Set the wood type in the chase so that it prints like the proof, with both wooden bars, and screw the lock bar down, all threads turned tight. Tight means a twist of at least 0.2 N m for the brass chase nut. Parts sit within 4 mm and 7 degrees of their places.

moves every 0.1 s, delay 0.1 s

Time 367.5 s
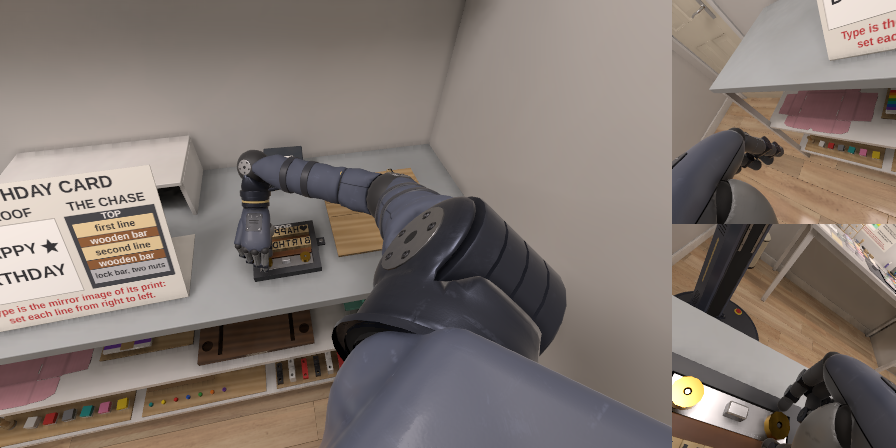C548 R458654359499600500517500402016t515525625i515569625m507543574r490540566l478539559e519595352 L351638249500600500587500451096t515512623i521394624m504394625r487393622l472396602e396583159 E440548

hold
R501500500
hold
Rt500506500i500495500
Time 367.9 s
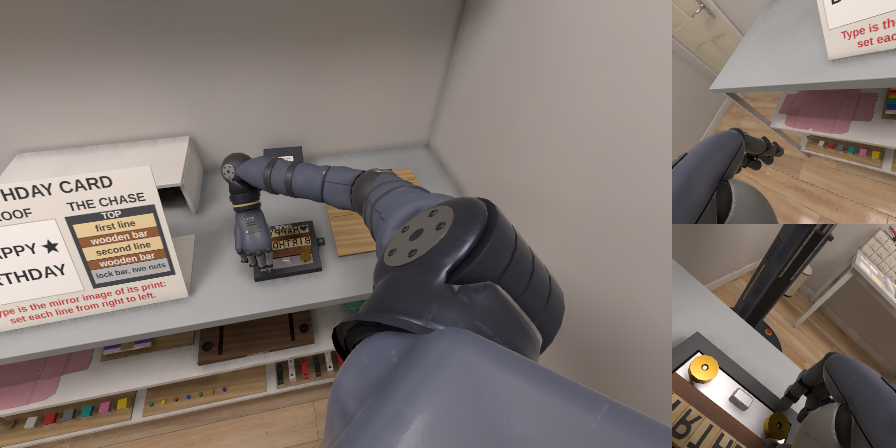C548 R459655359500600500529500404016t515525625i515569625m507543574r490540566l478539559e518595352 L350639249500600500587500451096t515512623i521394624m504394625r487393622l472396602e396584159 E440548

hold
Rt500505500i500495500
Rt500502499i500498499
Rt500506498i501494498m500500499r500500499l501500499
Rt500509498i501492498m500500497r500500497l501500497
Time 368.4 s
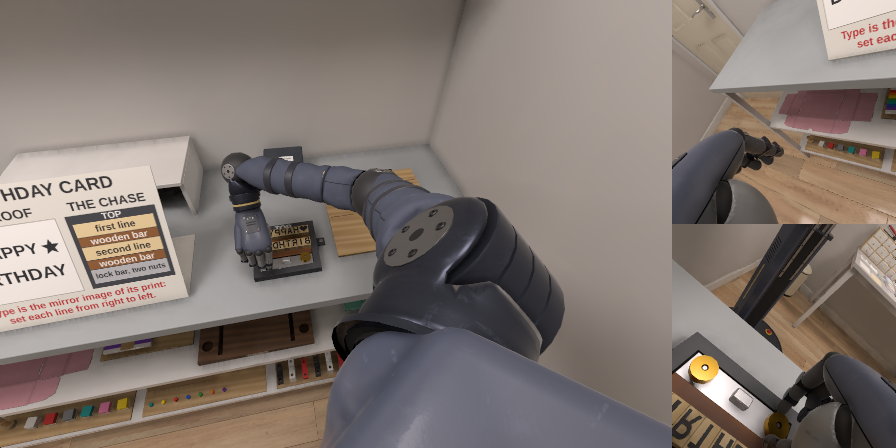C548 R459655359500600500528500404011t515528624i515565625m507543574r490540566l479539559e518595352 L351639249500600500587500451096t515512623i521394624m504394625r487393622l472396602e396584159 E440548

R500500500500507500500
R500500500500527500500m500500497r500500497l500500497
R501500500500544500500m500500497r500500497
R501500500500550500500t502507498m500500497r500500497l500500498
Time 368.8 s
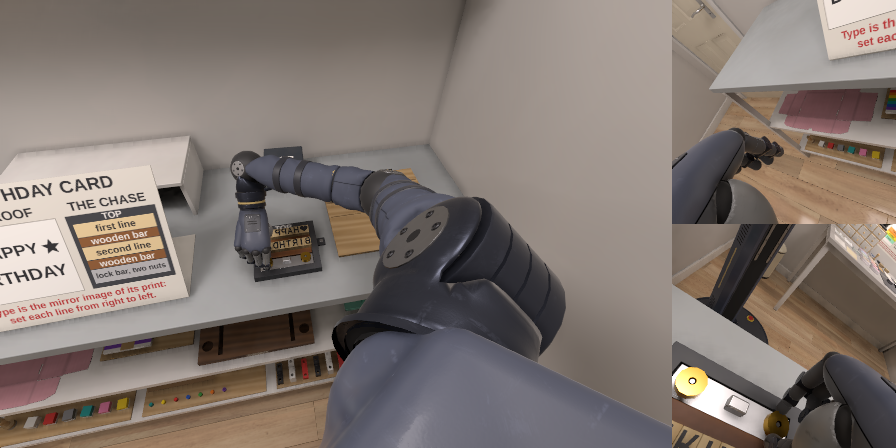C548 R459655359500600500491500400009t513529624i515564625m507543570r490540562l479540555e527596352 L351639249500600500587500451096t515512623i521394624m504394625r487393622l472396602e397583160 E440548

R501500500500551500500m500500497r500500497l501501498
R501500500500551500500e549489497
R500499500500550500500m500500497r500501498l500501498
R500499501501548501500
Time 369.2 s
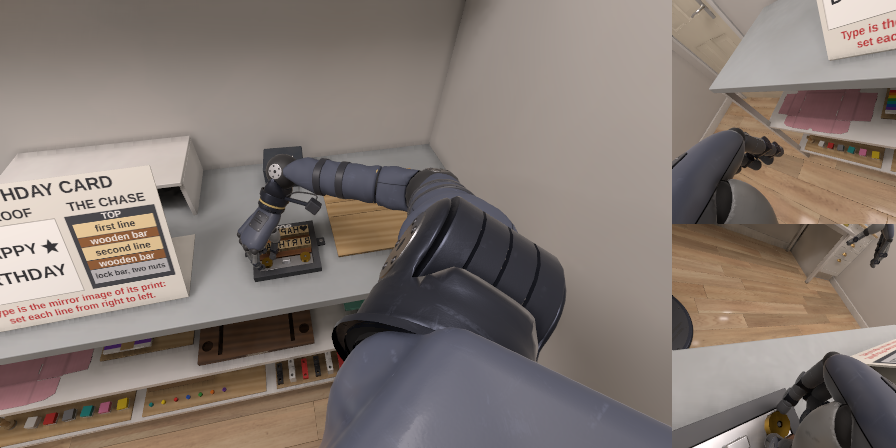C548 R459654359501600500424501435009t514530624i515565625m507543566r491540559l479541553e546592351 L351638249500600500587500451096t515512623i521394624m504394625r487393622l472396602e396583160 E440548

R501500501501546501500
R501500500500543500500m500501498r499501499l500501499e526491493
R500500499500541500500e520514482
R500500500501541500500e515537468
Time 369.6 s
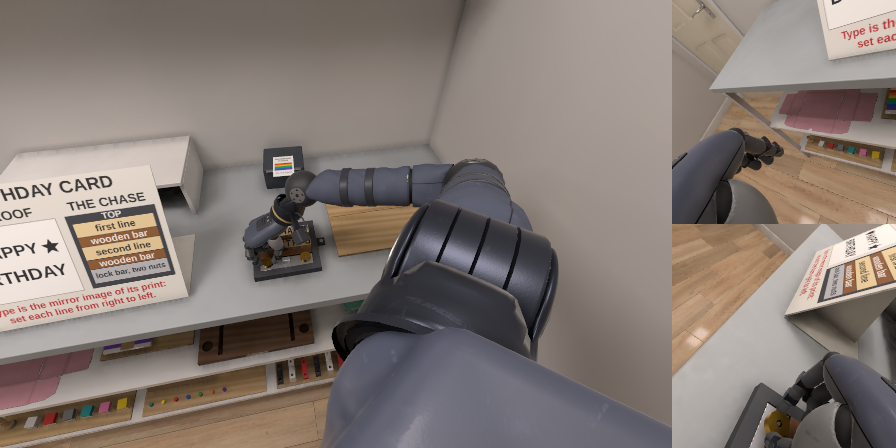C548 R459654359501600499400501496009t515530624i515565626m507544564r490542557l478542552e558590347 L351638249500600500587500451096t515512623i521394624m504394625r487393622l472396602e396583160 E440548

R501500501501543500500e507546462
R501500501501545500500
R501500501501548500500
R501500501501551499500
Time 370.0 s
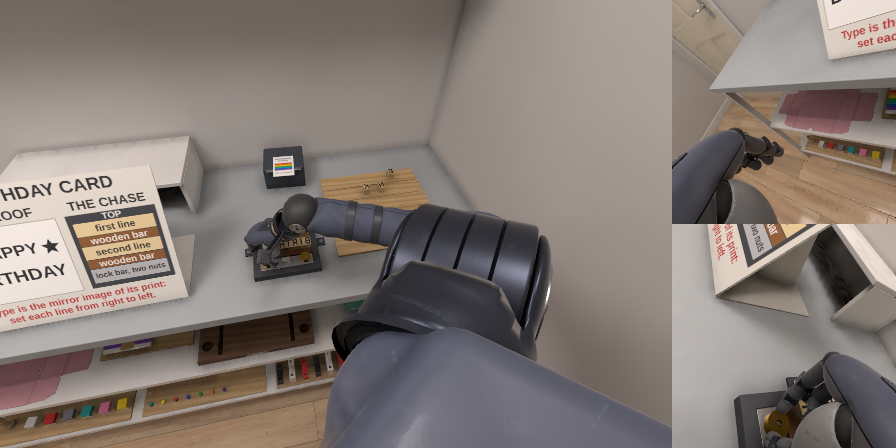C548 R459654359500600499415500552009t515531624i515565626m507544563r490542557l478542552e560605334 L351638249500600500587500451096t515512623i521394624m504394625r487393622l472396602e396583160 E440548

R501500501501551499500
R500501501501551499500
R500500500500551499500
R500500500500542499500
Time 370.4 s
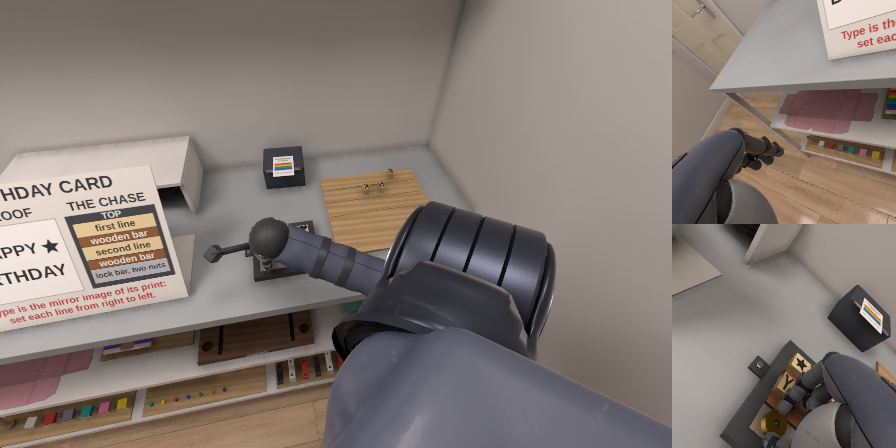C548 R459654359499600499486500599010t516530624i515564625m507544563r490542557l478542552e538627313 L351638249500600500587500451096t515512623i521394624m504394625r487393622l472396602e396583160 E440548

R500500500501522498500
Rt500506499i501494498r500501499
R501500500t500503500i500496499m500500501r500501500l500499501
R501500500500500500500t500503499m500500503r500500502l501499502
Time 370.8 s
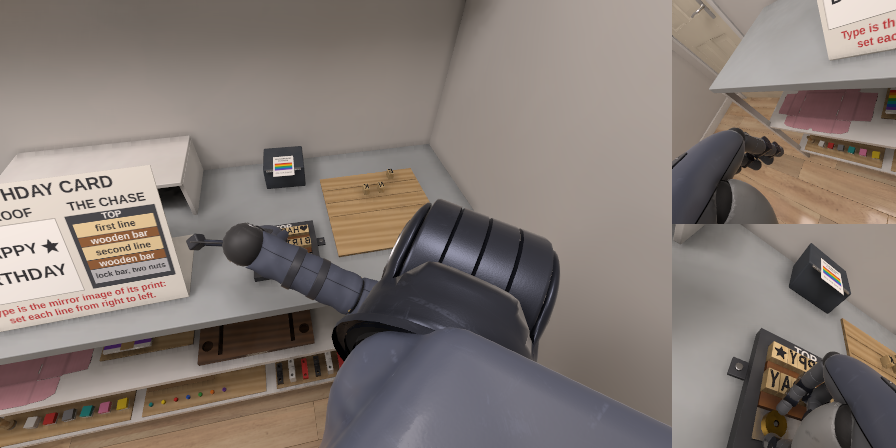C548 R459654359500600500506500600010t516529624i515564625m507544563r490542557l478542552e532629310 L351638249500600500587500451096t515512623i521394624m504394625r487393622l472396602e396583159 E440548

Rt500504499
Rt500503499i501498499m500500501r500500501l500500501
Rt500501500i500499500m500500498r500500499l499500499
Rt500499500i500501500r500500498
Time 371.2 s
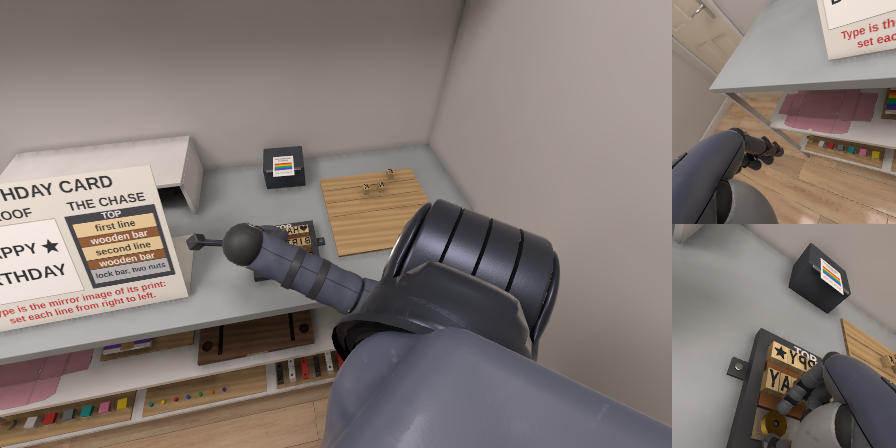C548 R459654359500600500506500600011t516529624i515565625m507544565r490542559l478541553e532629310 L351639249500600500587500451096t515512623i521394624m504394625r487393622l472396602e396583160 E440548

Rt500497500i500502500
Rt500496500i500503500
hold
Rm500499504r500500503l501499502
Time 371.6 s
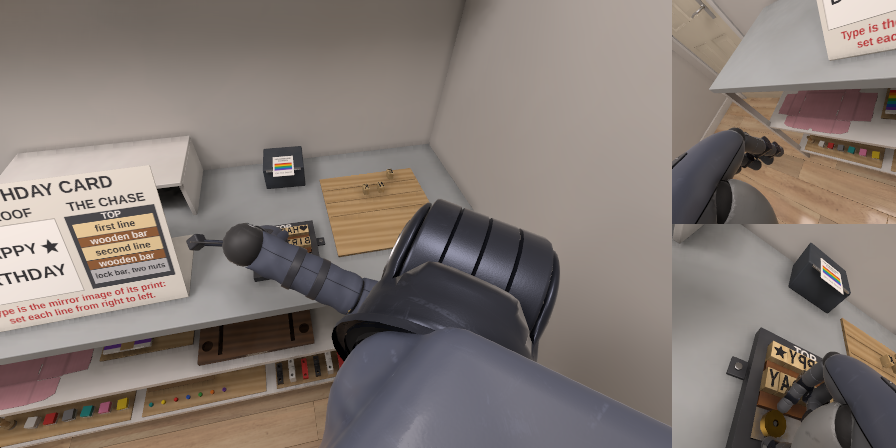C548 R459654359500600500506500600016t516525624i515568625m507544564r490542557l477541552e532629310 L351638249500600500587500451096t515512623i521394624m504394625r487393622l472396602e396583159 E440548

Rm499500506r500499504l501499504
R500500500500493500500t499500500m499500506l501499503
R500500500500476500500m500500503r500498504
R500500500500462500500m500500502l500500502e542482522
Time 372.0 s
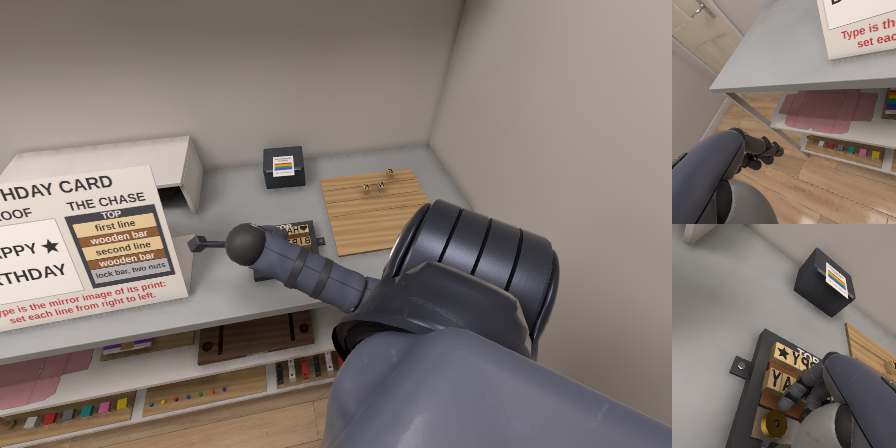C548 R459654359500600500489500599017t515524624i515569625m506543570r490540562l478539556e537628312 L351639249500600500587500451096t515512623i521394624m504394625r487393622l472396602e397583160 E440548

R501500500499456500500m500500502r500499503
R501500500499455501500m500500502r500500502
R500500499499456501500m500500502l501500502
R499500499500456501500m500500502r500501501
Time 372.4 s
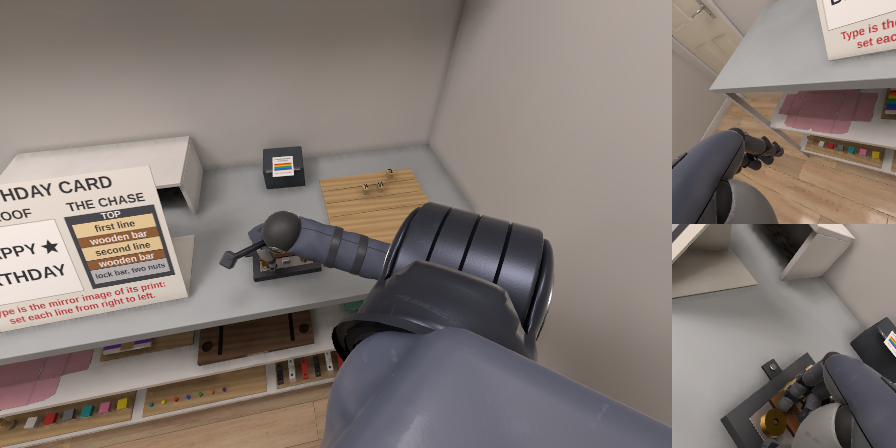C548 R458655359501600500436500577017t515524624i515569625m506543572r490539565l478540557e551619322 L350638249500600500587500451096t515512623i521394624m504394625r487393622l472396602e396583159 E440548

R499500499500456501500
R500500499499456501500
R501499500499457501500m500500501
R500499502499463501500
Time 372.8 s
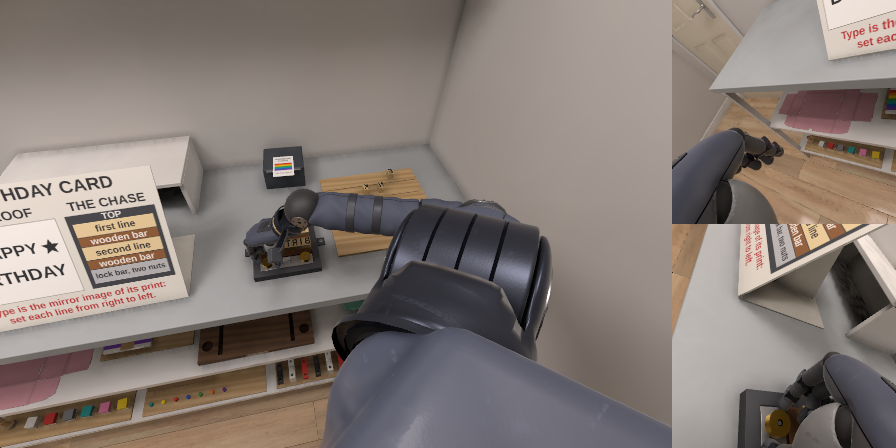C548 R459655358501600500401501512017t515524624i515569625m506543573r490540566l479540559e560595342 L350638249500600500587500451096t515512623i521394624m504394625r487393622l472396602e396583159 E440548

R500500502499480501500e494482515
R500500501
R500500500r500500501
R500500500500500500500
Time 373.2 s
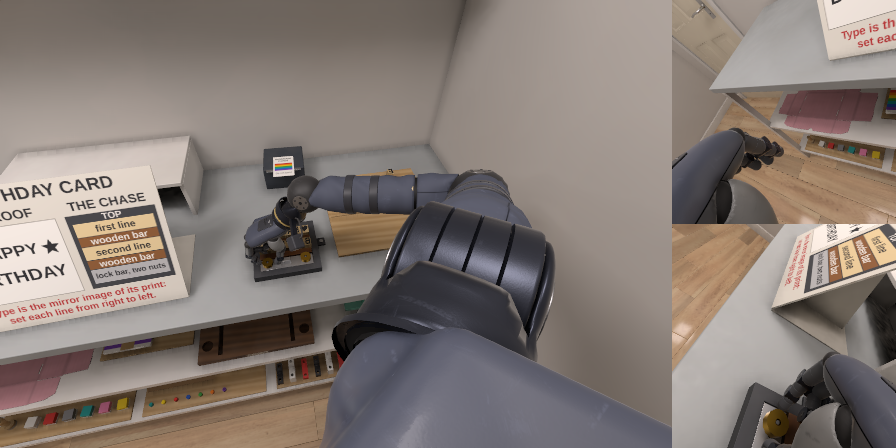C548 R459655359500600500400500494017t515524624i515569625m506543574r490540566l479540559e558591346 L351639249500600500587500451096t515512623i521394624m504394625r487393622l472396602e396584160 E440548

hold
Rl500500501
hold
hold
R500500499
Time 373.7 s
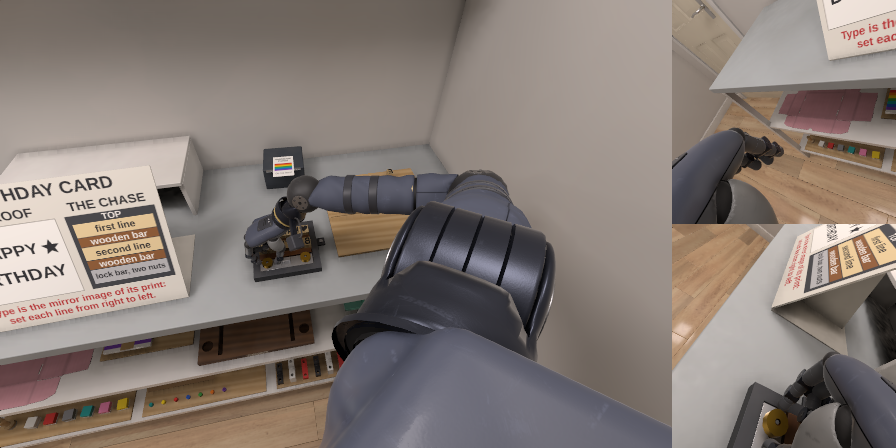C548 R458655359500600500400500494017t515524624i515569625m506543574r490540567l479539560e558591346 L351639249500600500587500451096t515512623i521394624m504394625r487393622l472396602e396584159 E440548

hold
R499500500
hold
hold
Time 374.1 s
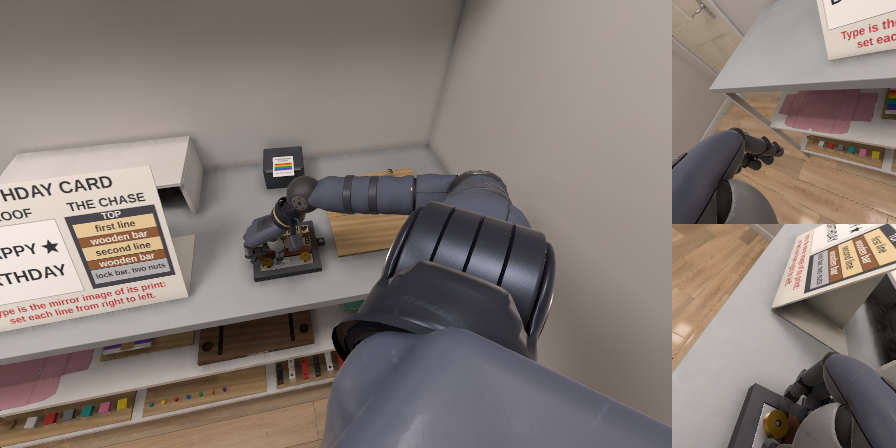C548 R458655359500600500400500494017t515524624i515569625m506543574r490540567l479540560e558591346 L351639249500600500587500451096t515512623i521394624m504394625r487393622l472396602e396584159 E440548

Rt500505500i500495500
hold
Rt500505500i500495500
Rt500505500i500499500
Rt500503499i500496499r500500499
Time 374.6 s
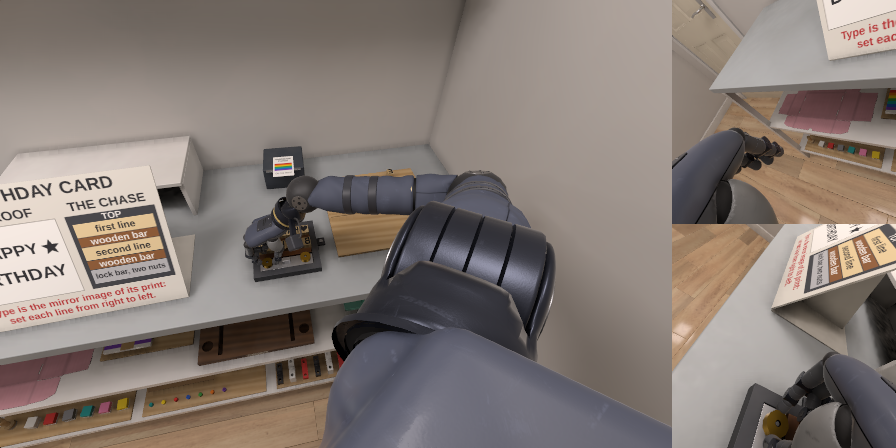C548 R458655359500600500400500494010t515529625i515565626m506543574r490540566l479540560e558591346 L351639249500600500587500451096t515512623i521394624m504394625r487393622l472396602e396584160 E440548

Rt501507498i501491498m500500498r500500497l500500498
Rt501511496i502487496m500500497
Rm500500497r500500497l501500497
Rt501512497i502487496m500500497r500500497
Rm500500497r500500497l501501498
Rm500500497r500500497l500500498
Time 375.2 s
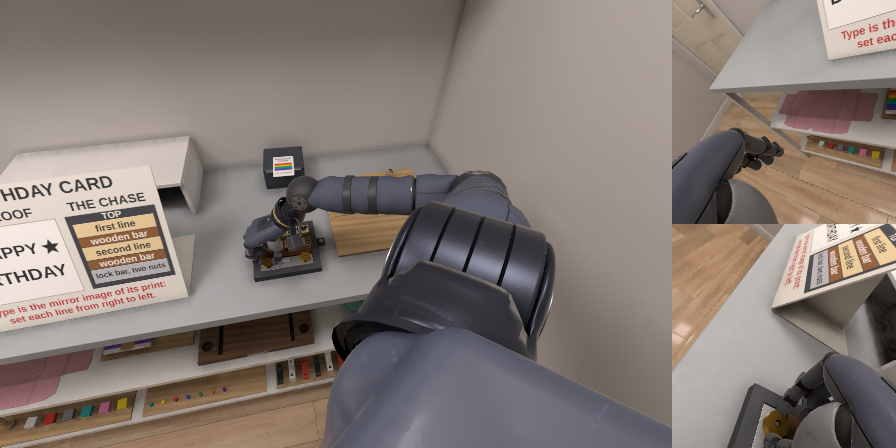C548 R458655359500600500400500494009t515529624i516563625m507543570r490540562l479540556e558591346 L351639249500600500587500451096t515512623i521394624m504394625r487393622l472396602e396583159 E440548

hold
Rm500500497r500500497l500500498
Rt502518494i503482494m500500497r500501498l500501498
R501501500t503531487i505470486m500501498
R501502500t505541480i508460478m500501498l500501498
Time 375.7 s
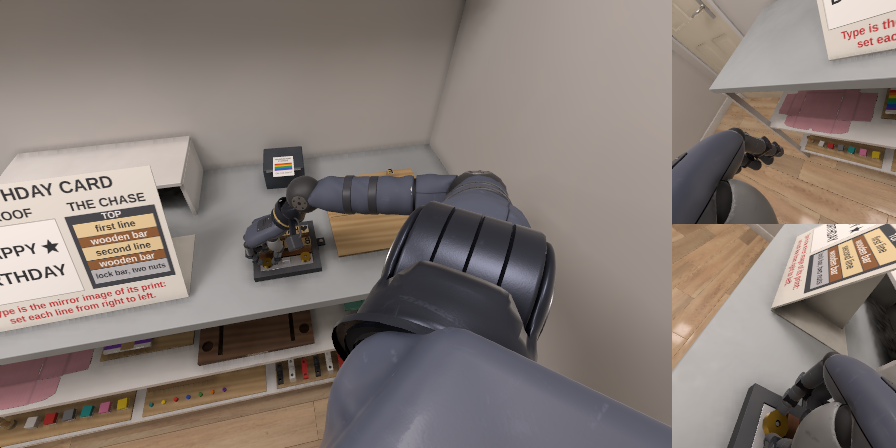C548 R458655359500600500400500494009t515530624i516563625m507543566r490540558l479540553e558591346 L351639249500600500587500451096t515512623i521394624m504394625r487393622l472396602e396583159 E440548

Rt505540480r499501499
Rm500501498
Rr500501499
R500501500500502500500r500501499
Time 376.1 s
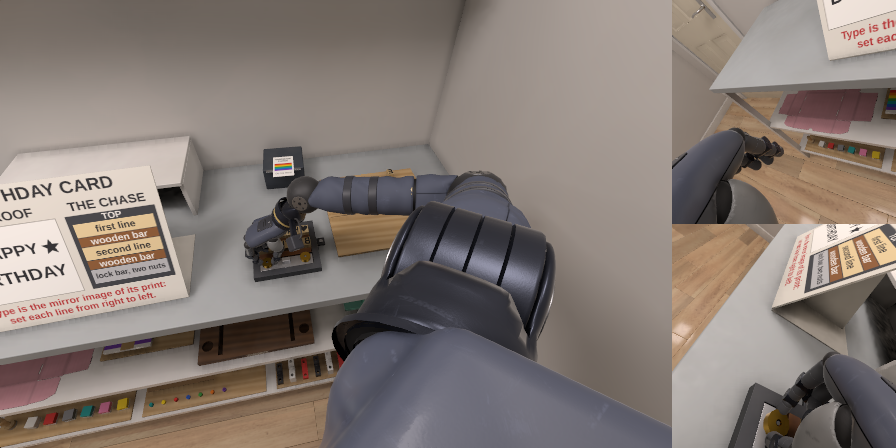C548 R458655359500600500400500494008t515531624i515563625m507545563r490542557l478541552e558591346 L350639249500600500587500451096t515512623i521394624m504394625r487393622l472396602e396584160 E440548

R500501500500509500500
R500501500500516500500
R500501500500519500500
R500502500500519500500
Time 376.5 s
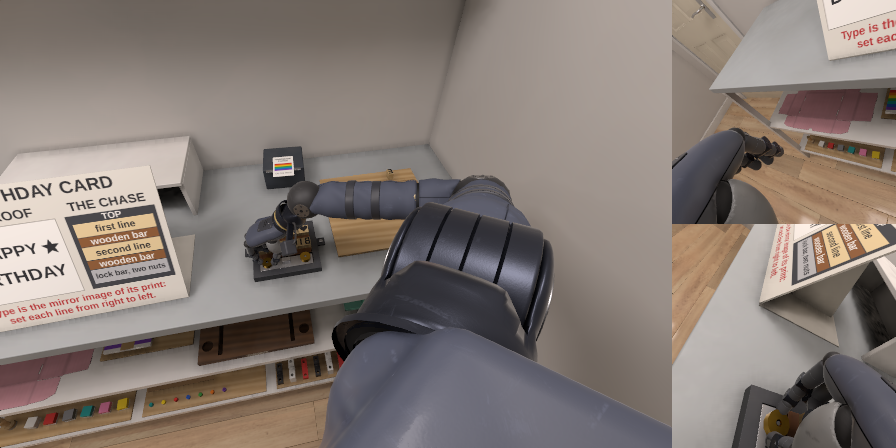C548 R458655359500600500401500514008t514531624i515563625m507545563r490542557l478541552e560593344 L350639249500600500587500451096t515512623i521394624m504394625r487393622l472396602e396584160 E440548

R500502500500519499500
R500501500500519499500
R500501501500519500500
R500501501500517500500
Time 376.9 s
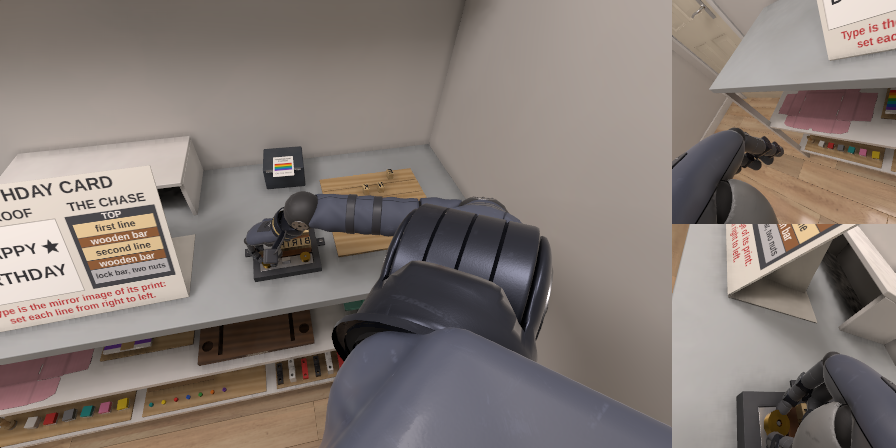C548 R458655359500600500408500538008t513531624i515563625m507545563r490542557l478541551e560599339 L351639249500600500587500451096t515512623i521394624m504394625r487393622l472396602e396584160 E440548

R500501501500510500500
hold
hold
Rt508539480r500501499l500501499
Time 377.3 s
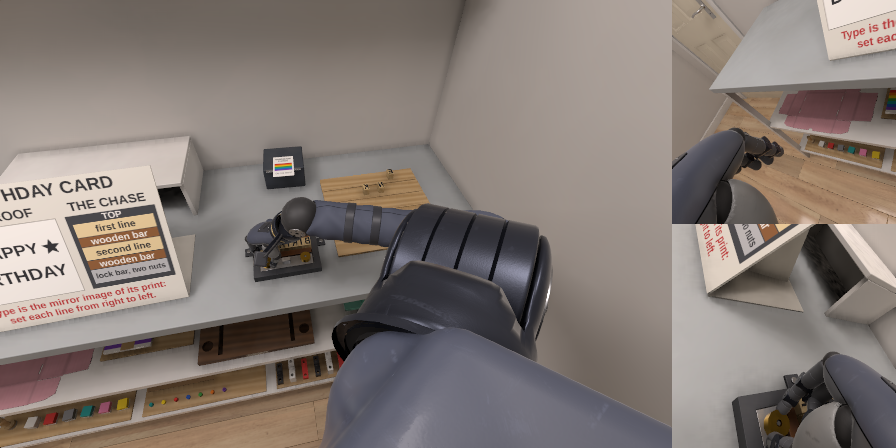C548 R458655359499600500413500549008t513531624i515563625m507545563r490542557l478541551e559604335 L350639249500600500587500451096t515512623i521394624m504394625r487393622l472396602e396584160 E440548

R500501501501501499500
R500501501500507499500
R500501500500513500500
R500501500500516500500
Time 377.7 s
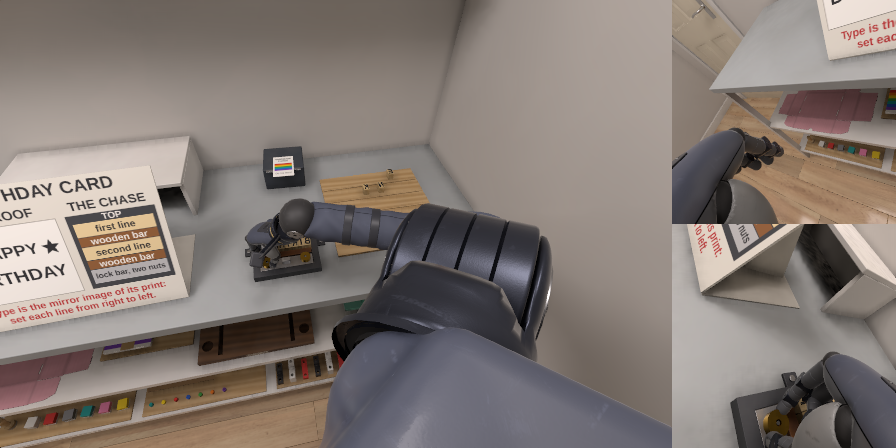C548 R458655359500600500418500558008t515531624i515563625m507545563r490543556l478542551e558607333 L350639249500600500587500451096t515512623i521394624m504394625r487393622l472396602e396584160 E440548

R500501500500515500500
R500501500500509500500
hold
hold
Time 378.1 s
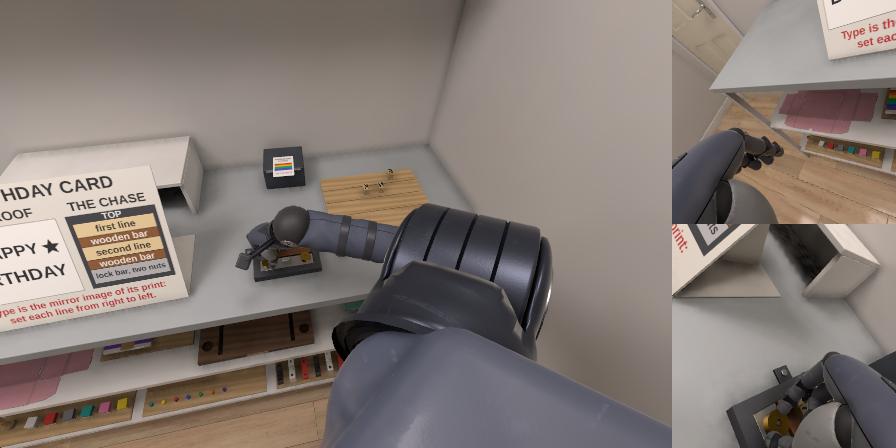C548 R458655359499600500427500568008t514531624i515563625m507545563r490543556l478542551e556611329 L351639249500600500587500451096t515512623i521394624m504394625r487393622l472396602e396584160 E440548

R500501501500507499500
R500502501500514499500
R500502501500516500500
R500502501500515500500
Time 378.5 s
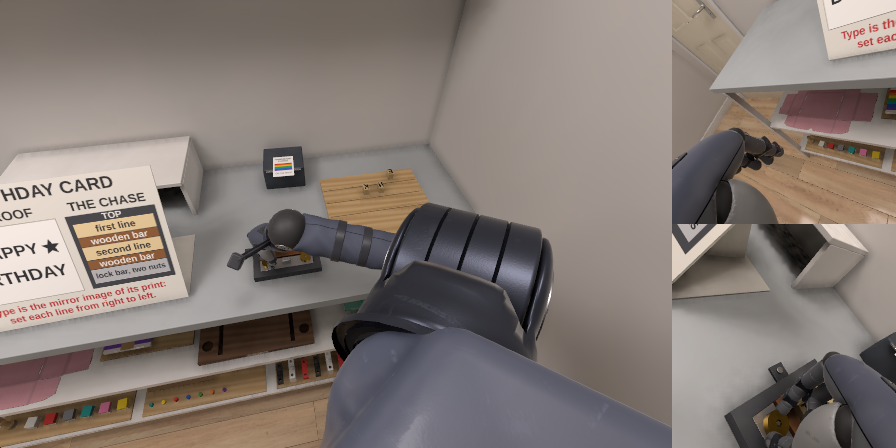C548 R458655359500600500439500579008t514531624i516563625m507545563r490543556l478542551e553616326 L351639249500600500587500451096t515512623i521394624m504394625r487393622l472396602e396584160 E440548

R500502501500510499500
hold
Rt509539480
hold
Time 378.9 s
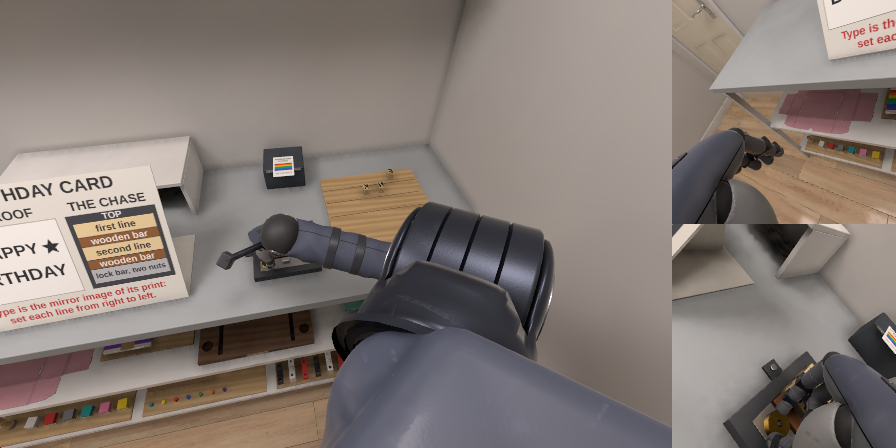C548 R458655359500600500446500584008t513531624i516563625m507545563r490543556l478542551e551618324 L350639249500600500587500451096t515512623i521394624m504394625r487393622l472396602e396584160 E440548

R501502501500501500500
R501502501500506500500
R500502501499511500500
R500502501499513500500
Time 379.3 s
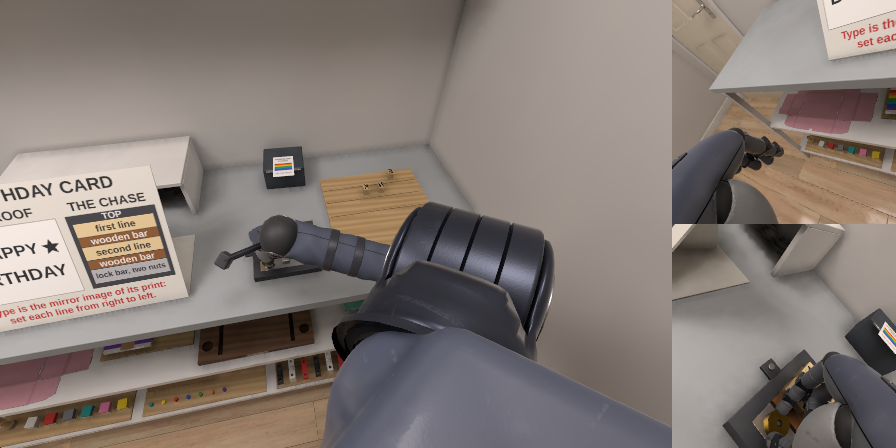C548 R458655359499600500453500588008t513531624i516563625m507545563r490543556l478542551e549620322 L350639249500600500587500451096t515512623i521394624m504394625r487393622l472396602e396584160 E440548

R501502501500512499500
R501502501500508499500t510540479
hold
hold
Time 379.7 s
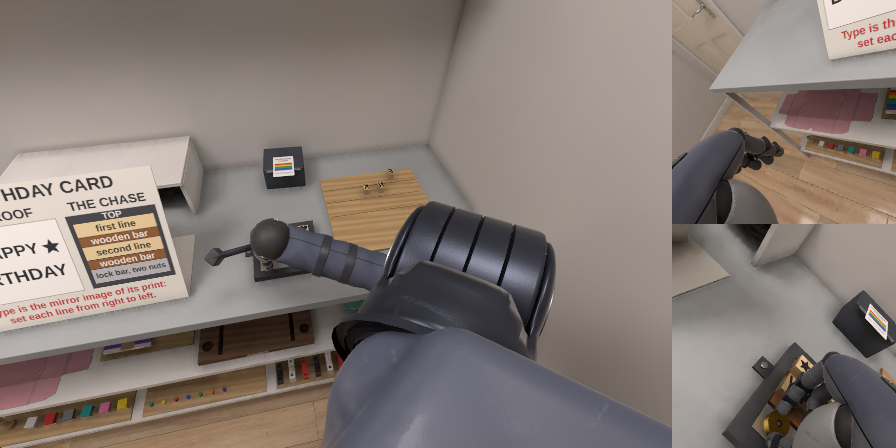C548 R458655359500600500463500593008t513531624i516563625m507545563r490543556l478542551e546622320 L351639249500600500587500451096t515512623i521394624m504394625r487393622l472396602e396584160 E440548

R500500501500500500500
hold
hold
hold
Rt509535484i506466483
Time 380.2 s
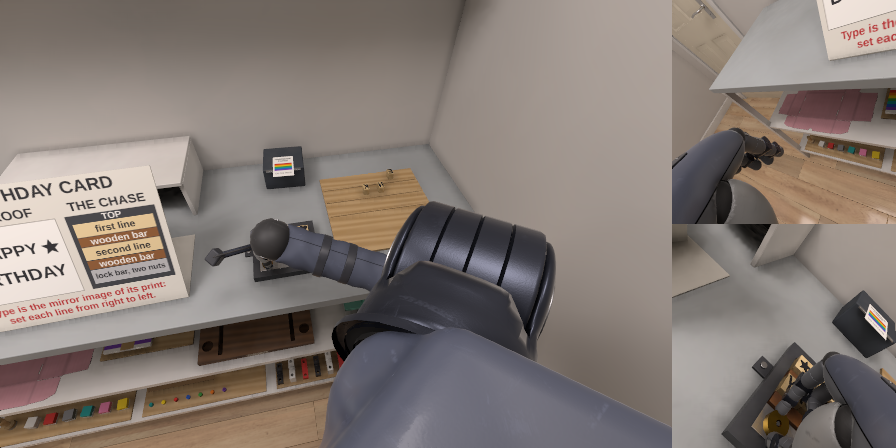C548 R458655359500600500463500593008t514531624i516563625m507545563r490543556l478542551e546622320 L351639249500600500587500451096t515512623i521394624m504394625r487393622l472396602e396584160 E440548

Rt504516495i502485495
Rt500499500i500501500
Rt500498500i500502500
R500501500t500498499i500504500
Rt501498499i500505500
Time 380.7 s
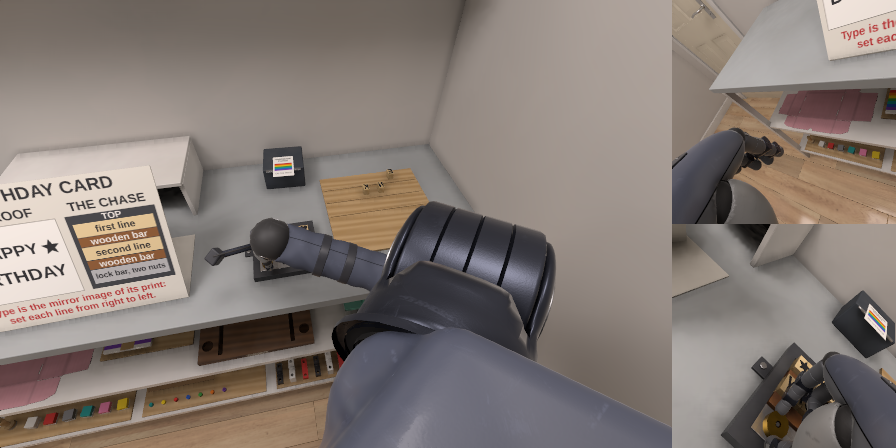C548 R458655359500600500463500593012t513528624i517563625m507545563r490543556l478542551e546622320 L351639249500600500587500451096t515512623i521394624m504394625r487393622l472396602e396584160 E440548

Rt500498500i499506501
Rt500498500i499506501
Ri499507501
R501499500i499507501
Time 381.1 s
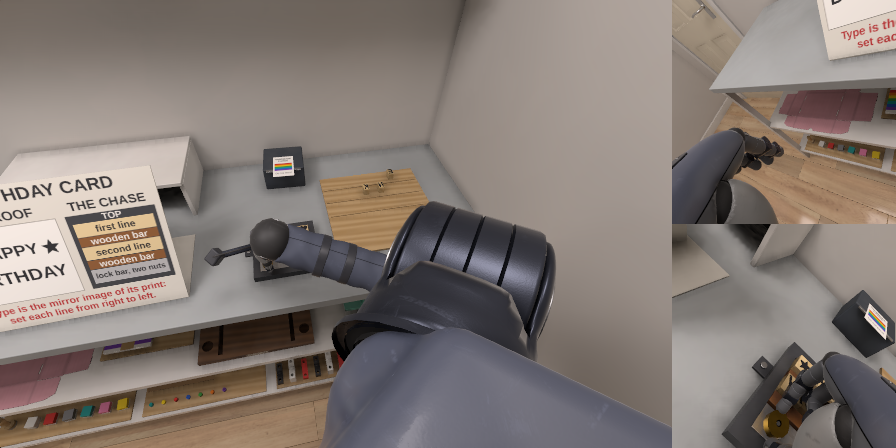C548 R458655359500600500463500593015t514525624i516565624m507545563r490543556l478542551e546622320 L350639249500600500587500451096t515512623i521394624m504394625r487393622l472396602e396584160 E440548

R501498500i499508501
R501495500500501500500i500502500
R500492500t501499500i500497500m500499505r500498504l500498503
R499494499t501500501m500499506r500499504l501497505
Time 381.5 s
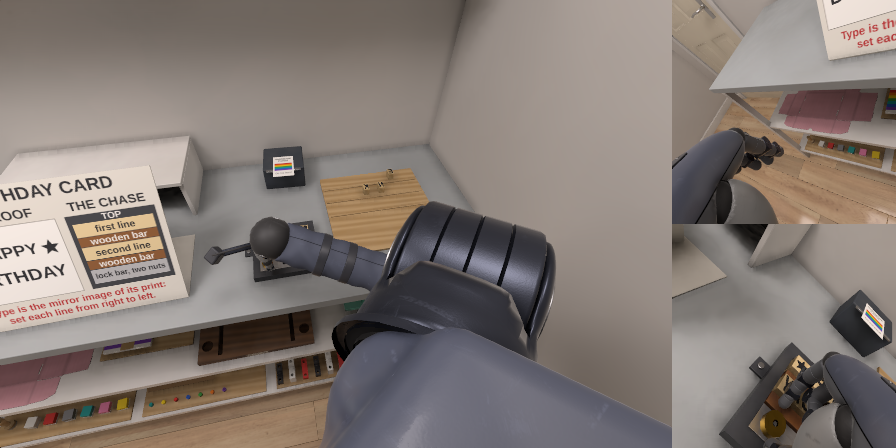C548 R459653359500600500464500593018t514525623i516572625m507545563r490543556l478542551e546622319 L351639249500600500587500451096t515512623i521394624m504394625r487393622l472396602e396584159 E440548

R500497500m500500506r500498507l501498506
Rm499500506
R500500500m500500502r500501503l500500504
R500500500500498499500i499499500m500500502r500500502l500500502
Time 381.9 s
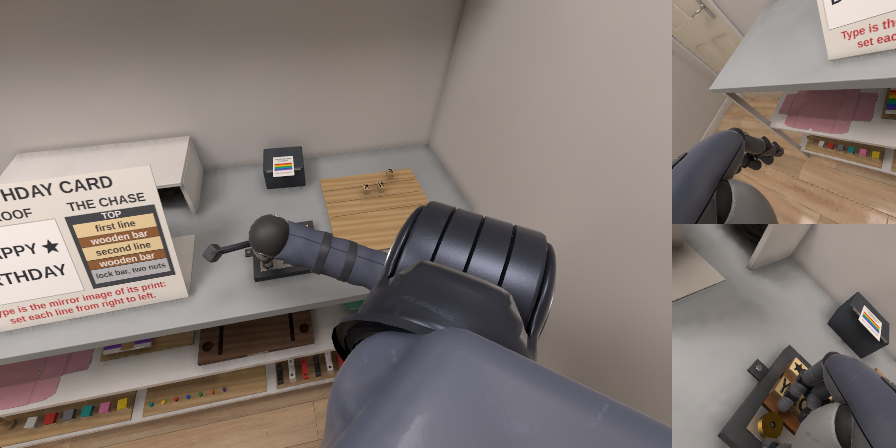C548 R458652359500600500464500593016t514525624i516569625m506544571r490540563l479540557e546622320 L351639249500600500587500451096t515512623i521394624m504394625r487393622l472396602e396583160 E440548

R500500500500482499500m500500502r500500502
R500500500500462500500l501500501
R501500500499452501500m500500502
R501500500499450501500
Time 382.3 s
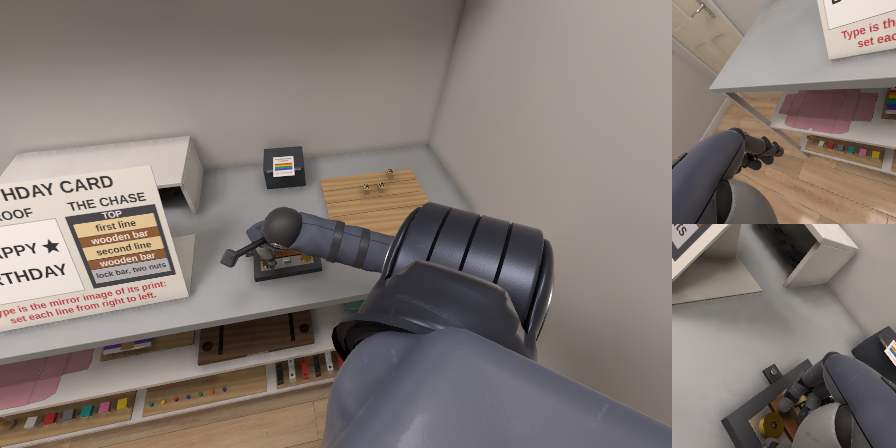C548 R458653359501600500425501566016t515525624i515568625m506544573r490541565l479539559e556611330 L351639249500600500587500451096t515512623i521394624m504394625r487393622l472396602e396584160 E440548

R500499500499452501500
R500499499499456501500
R499500501500466501500
R499503502500483501500
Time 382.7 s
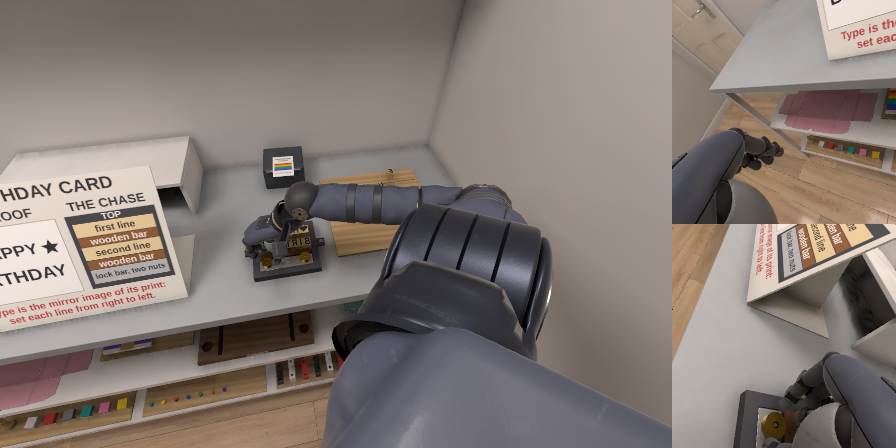C548 R458653359501600500400501508016t515525624i515568625m507544574r490541566l479539560e560592344 L351639249500600500587500451096t515512623i521394624m504394625r487393622l472396602e397583159 E440548

R500506501
R501506501
R500503501
hold
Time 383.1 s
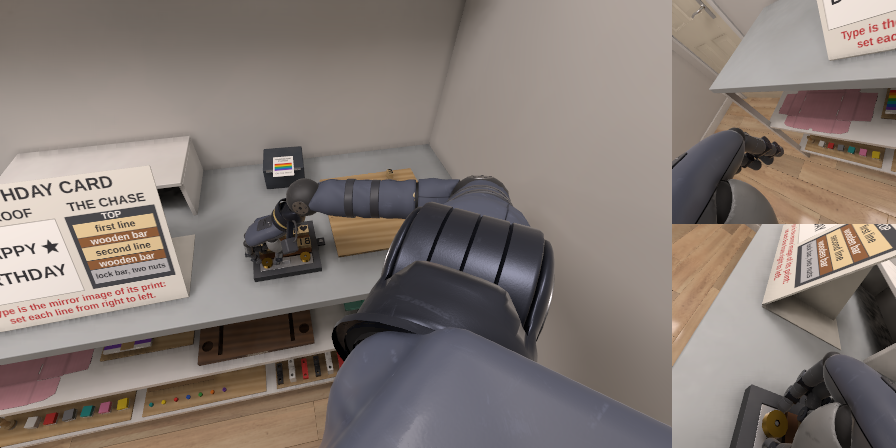C548 R458655359500600500400500504016t515525624i515568625m507544574r490541566l479539560e559592345 L350639249500600500587500451096t515512623i521394624m504394625r487393622l472396602e396584160 E440548

hold
hold
hold
R501500499
hold
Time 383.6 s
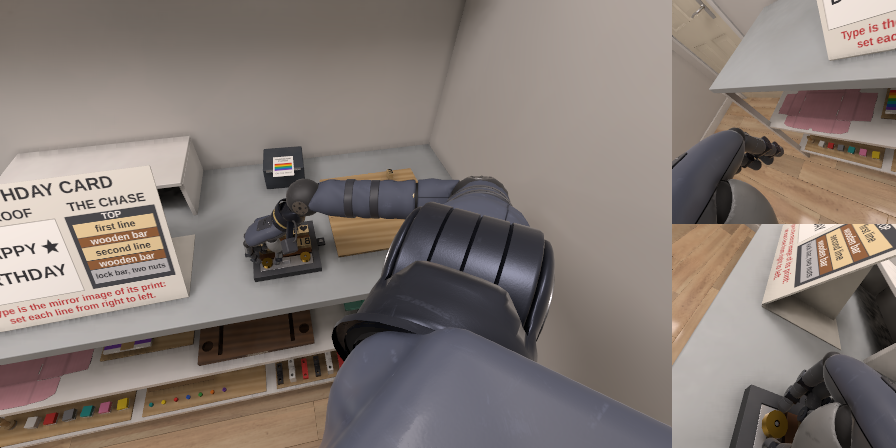C548 R458655359500600500400500504016t515525624i515568625m507544574r490541566l479539560e559592345 L350639249500600500587500451096t515512623i521394624m504394625r487393622l472396602e396584159 E440548

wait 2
Rt500505500i500495500
hold
Rt500505500i500495500
Rt501502499i501497499
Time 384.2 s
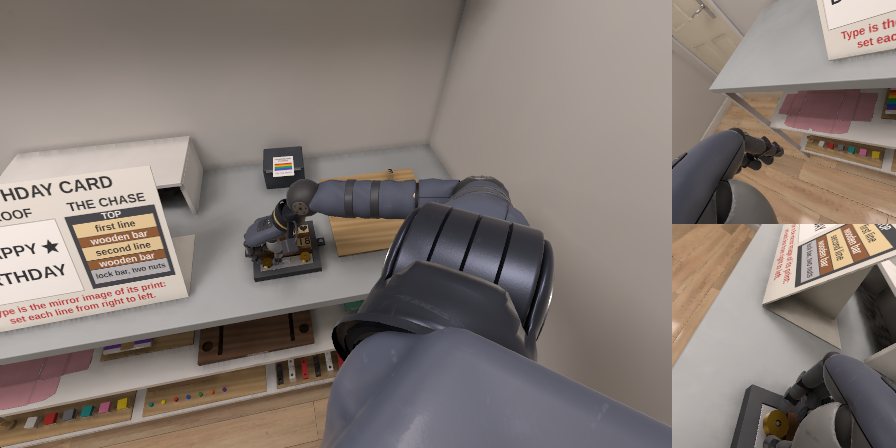C548 R458655359500600500400500504012t515528625i515566626m507544574r490541566l479539560e559592345 L351639249500600500587500451096t515512623i521394624m504394625r487393622l472396602e396584160 E440548

Rt501506498i501493498m500500499r500500499l500500499
Rt501511497i502489497m500500497r500500497l500500497
Rt501512497i502488497
Ri502488497m500500497r500500497l501500497
Rm500500497r500500497
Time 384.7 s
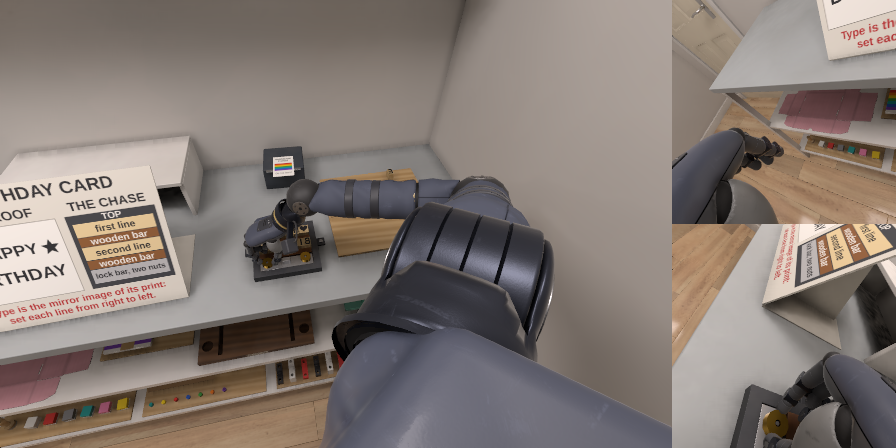C548 R458655359500600500400500504010t515529624i515565626m507544571r490541562l479539556e559592344 L351639249500600500587500451096t515512623i521394624m504394625r487393622l472396602e396583159 E440548

Rm500500497l501501498
Rm500500497r500500497l500500498
R500501499t501521493i503478492m500500497l500500498
R500502499t503534485i506466484m500500497r500501498l500501498
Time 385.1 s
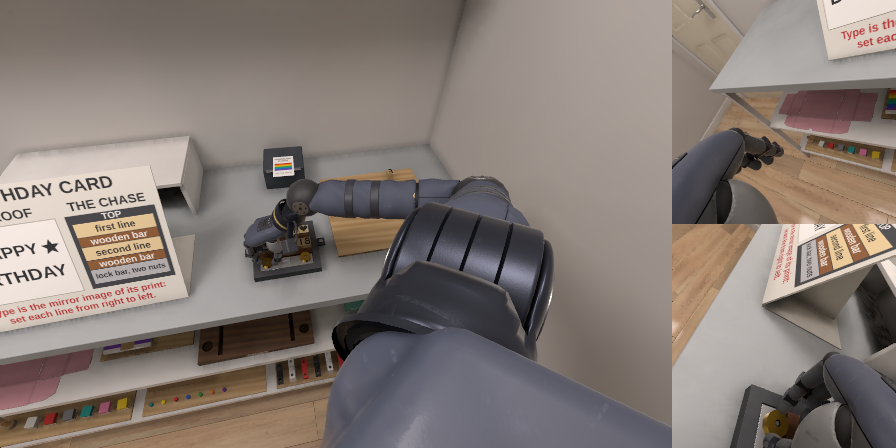C548 R458655359500600500400500504010t515530624i515564625m507544567r490540559l479540554e559593344 L351639249500600500587500451096t515512623i521394624m504394625r487393622l472396602e396584159 E440548

R500502500t504540480i508461479m500500497
Rt505540480i508461478r499501498l500501499
Rt505540480m500501498l500501499
Rr500501498l500501499
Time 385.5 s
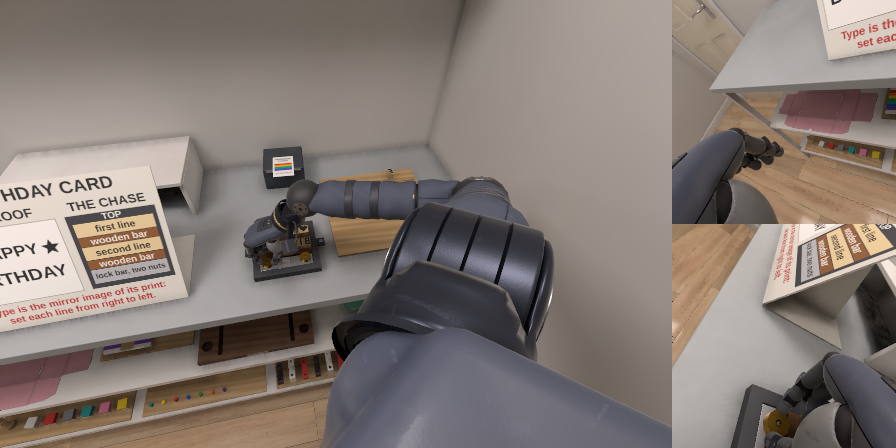C548 R458655359500600500400500504008t515531624i516563625m507544564r490542557l479541552e559593345 L350639249500600500587500451096t515512623i521394624m504394625r487393622l472396602e396584160 E440548

R500502500500504500500
R500502500500512500500
R500501500500517500500
R500502500500518500500
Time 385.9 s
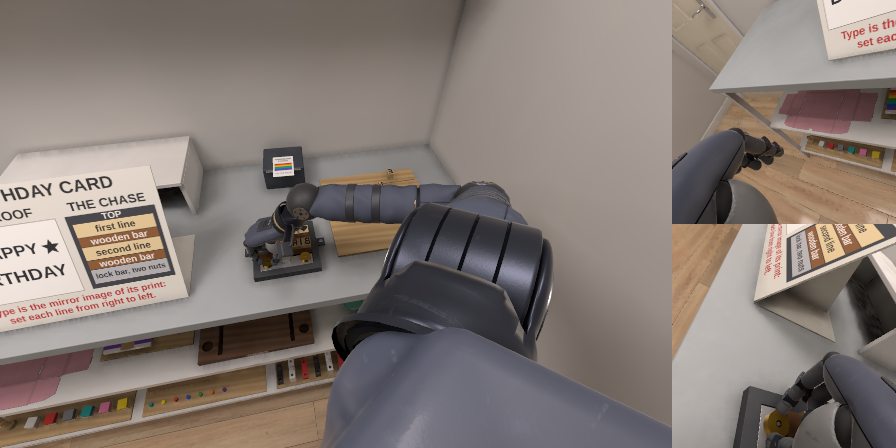C548 R458655359500600500402500519008t512531624i516563625m507545563r490542556l478542551e560596342 L350639249500600500587500451096t515512623i521394624m504394625r487393622l472396602e396584160 E440548

R500502501500519500500
R500501501500519500500t511540480i507462479r499501500
R501501501500519499500
R501501502500519499500
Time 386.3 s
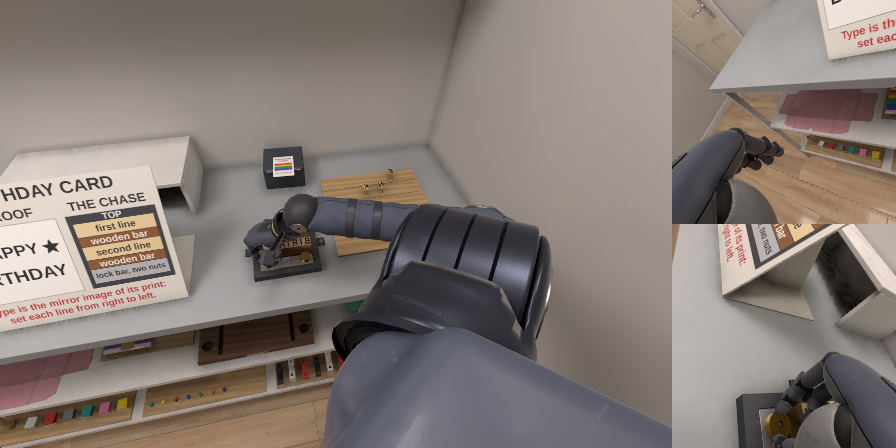C548 R458655359500600500411500546007t509532623i517563625m507545563r490543556l478542551e559604335 L351639249500600500587500451096t515512623i521394624m504394625r487393622l472396602e396584160 E440548

R501501502500515500500t515540480
R501501501501508500500
hold
hold
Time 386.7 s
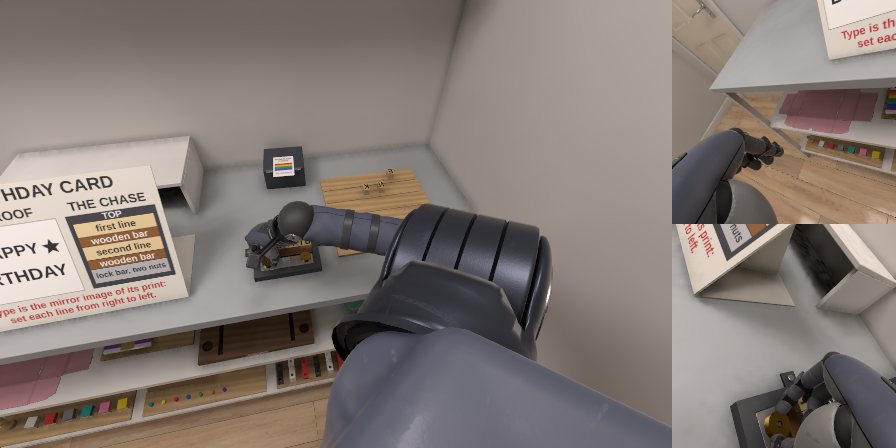C548 R458655359500600500418499558008t510531624i517562625m507545563r490543556l478542551e558608332 L351639249500600500587500451096t515512623i521394624m504394625r487393622l472396602e396584160 E440548

R500501501500507499500
R500501501500513500500t515540479l500500499
R500501500500516500500
R500501500500515500500
